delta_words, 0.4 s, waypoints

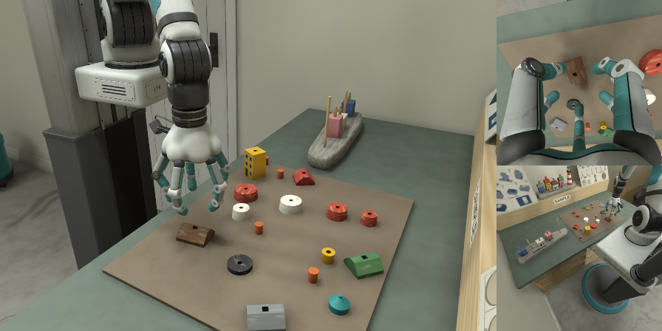R -100 373 621, 0 100 0, 100 0 -5, 75, tips 0 -46 147, 43 -14 147, 27 37 146, -26 37 147, -43 -14 147. Base. Camera 1292, 0 44 90, 100 -1 0

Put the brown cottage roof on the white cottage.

R down 52 near 4 cw 1 open 1t500501500i499501500m500500500r501499500l501500500 B500500500
